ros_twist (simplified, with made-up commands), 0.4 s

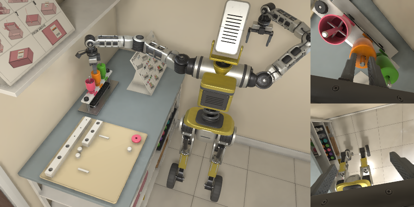R 366 -171 415, 0 0 -100, 0 -100 0, 110. L 7 766 229, 0 0 -100, 87 50 0, 24. Base. Camera -1164 14 1250, 69 20 -70, 30 -95 2

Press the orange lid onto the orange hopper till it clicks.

right_twist: {linear: {x: 0.000, y: 0.000, z: 0.000}, angular: {x: 0.00, y: 0.00, z: 0.00}}
right_gripper: {position: 0.110}
left_twist: {linear: {x: 0.002, y: -0.001, z: -0.043}, angular: {x: 0.00, y: 0.00, z: 0.00}}
left_gripper: {position: 0.024}
cmd_vel: {linear: {x: 0.000, y: 0.000}, angular: {z: 0.000}}
